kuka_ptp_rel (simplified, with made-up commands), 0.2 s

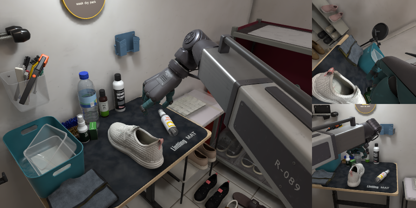R joints -14 94 141 40 -94 -116, 621 263 882, 24 17 -96, -60 80 0, 32, tips 15 13 109, 15 83 110, 6 36 87, -9 32 78, -18 32 70. Torso joints 540. Camera 36 264 1283, 84 -1 -54, 0 -100 2

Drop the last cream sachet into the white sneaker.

PTP_REL {A1 0.83, A2 1.11, A3 9.6, A4 -1.20, A5 -1.96, A6 3.65}
